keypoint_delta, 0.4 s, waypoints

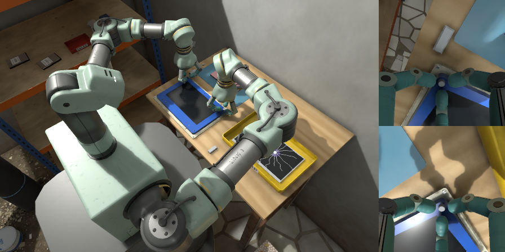R 77 803 640, 0 100 -1, -40 -1 -92, 20, tips 0 -18 131, 16 9 131, -15 9 132. L -70 804 832, 0 100 0, 99 0 11, 21, tips 0 18 131, 16 -9 131, -16 -9 132. Base. Camera 1644, -6 82 58, 100 8 0

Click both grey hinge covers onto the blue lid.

R477479434524501484474499508t500496501i503501501m497501500 L509479517505499479502499533t500503500i503499501m497498501 B500500500
